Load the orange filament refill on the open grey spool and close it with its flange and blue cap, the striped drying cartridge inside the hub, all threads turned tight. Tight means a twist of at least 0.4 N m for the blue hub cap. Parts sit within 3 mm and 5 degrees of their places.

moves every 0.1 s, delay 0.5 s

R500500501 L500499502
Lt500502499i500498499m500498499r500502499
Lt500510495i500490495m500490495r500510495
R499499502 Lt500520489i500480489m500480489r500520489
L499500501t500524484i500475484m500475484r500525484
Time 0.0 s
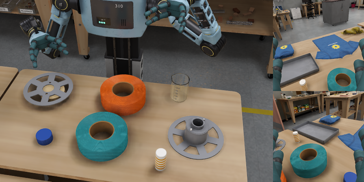C543 R417695509553507415415507448112t519434631i519566631m481566631r481434631e390752602 L525654502446507416417511554112t519566631i519434631m481434631r481566631e587718561

Lt500519486i500479485m500479485r500521485
Lt500511491
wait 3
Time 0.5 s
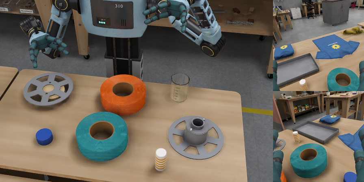C543 R417695509553507415415507448112t519434631i519566631m481566631r481434631e390752602 L525654502446507416417511554112t519579624i519422625m481422625r481578625e587718561

Rt500498499i500503499m500503499r500497499 L500499502
Rt500490495i500511495m500511495r500489495
Rt500480489i500520489m500520489r500480489
Rt500475484i500525484m500525484r500475484
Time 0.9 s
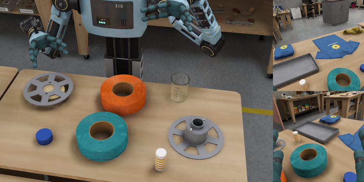C543 R417695510553507415415507448112t519434631i519566631m481566631r481434631e389752602 L525654502446507416417511554112t519595613i519406613m481406613r481594613e587718561

Rt500480486i500520485m500520485r500480485
hold
hold
hold
hold
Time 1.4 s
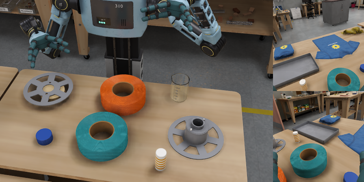C543 R417695510553507415415507448112t519421625i519578626m481578626r481422626e389752602 L525654502446507416417511554112t519595613i519406613m481406613r481594613e587718561

B499503500
B498510500
B496519500
B495529500
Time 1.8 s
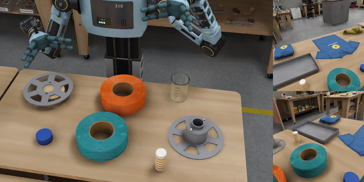C543 R417695510553507415415507448112t519405613i519594613m481594613r481406614e389752602 L525654502446507416417511554112t519595613i519406613m481406613r481594613e587718561

B493538499
B491547499
B489553499
B488558500
B488561500
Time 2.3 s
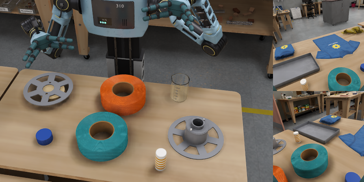C543 R419695510553507415415507448112t519405613i519594613m481594613r481406613e393752602 L527654502446507416417511554112t519595613i519406613m481406613r481594613e591718561

B488563499
B488563499
B488562499
B488559500
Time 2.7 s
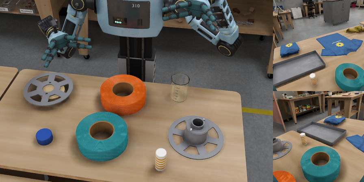C543 R439695510553507415415507448112t519405613i519594613m481594613r481406613e412752603 L547654503446507416417511554112t519595613i519406613m481406613r481594613e609718562

B489555500
B490549500
B492541499
B494533499
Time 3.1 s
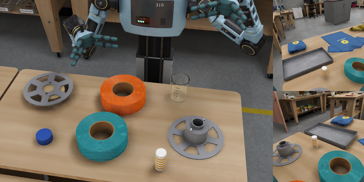C543 R465695512553507415415507448112t519405613i519594613m481594613r481406613e438752604 L574654504446507416417511555112t519595613i519406613m481406613r481594613e635718562

B496524500
B497514500
hold
R497500502
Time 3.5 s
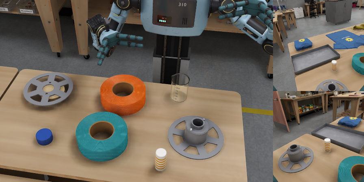C543 R490695513552507415415507448112t519405613i519594613m481594613r481406613e462752605 L598654505446507416417511555112t519595613i519406613m481406613r481594613e659718563

hold
hold
hold
hold
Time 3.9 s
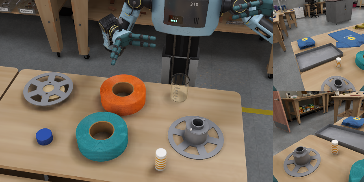C543 R500695513552508415415507448112t519405613i519594613m481594613r481406613e473752606 L609654505446507416417511555112t519595613i519406613m481406613r481594613e670718563

hold
hold
hold
R496504505501500501500 L487505502502504499500
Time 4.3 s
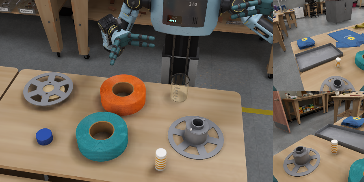C543 R499695513552507415415507448112t519405613i519594613m481594613r481406613e473752606 L607654505446507416417511555112t519595613i519406613m481406613r481594613e670718563

R493508508503499502500 L476511503504509498500
R491513511505499504500 L462520505506514496500
R489515511506498504500 L453527507507517495500
R488518512506498505500 L448534507508520494500
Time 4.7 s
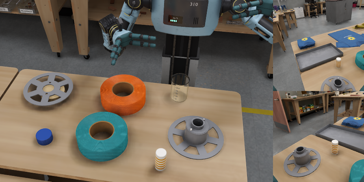C543 R500695513552507415415507448112t519405613i519594613m481594613r481406613e473752606 L608654505446507416417511555112t519595613i519406613m481406613r481594613e670718563

R487521513507497506500 L446539507508521494500
R486524515508497507500 L447542506508522493500e489505488
R485525516509496507500 L447543506508522492500
R485526516509496507500 L447544507507522492500
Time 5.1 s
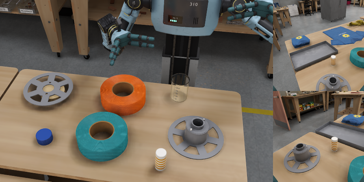C543 R498698515553512416415507448112t519405613i519594613m481594613r481406613e471752609 L600659506438513423423510564112t519595613i519405613m481405613r481594613e670717562

R485526516509496508500 L448545507507522491500
R485526516509497508500 L448546507506522491500
R484526516510497508500e494495513 L448546506506522490500
R484527516510497508500 L448546506505521490500
